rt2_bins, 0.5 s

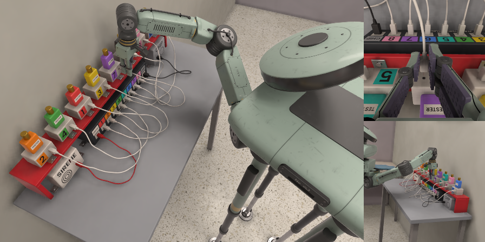R 739 160 168, 15 7 -99, -42 91 0, 13. Base. Camera -11 538 894, 45 -40 -80, -67 -74 0

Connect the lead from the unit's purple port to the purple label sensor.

0 133 130 128 128 128 128 255 128 128 128
